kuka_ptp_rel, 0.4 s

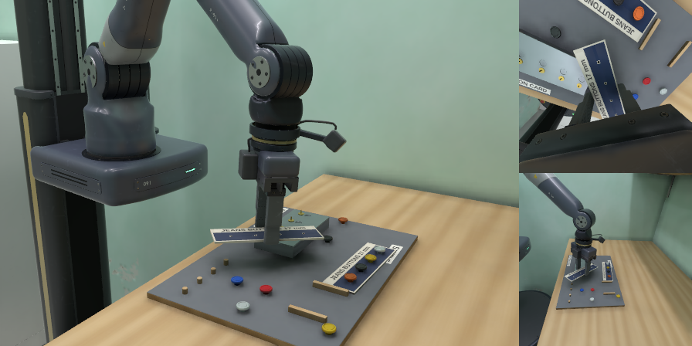R joints 12 47 82 -3 53 120, 531 -113 64, -4 -4 -100, 76 -64 0, 47. Torso joints 473. Camera 934 -668 355, -58 76 -29, 80 61 2

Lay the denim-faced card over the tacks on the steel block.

PTP_REL {A1 -1.17, A2 -0.95, A3 0.89, A4 -0.21, A5 -0.80, A6 -15.26}
GRIP(44.7)
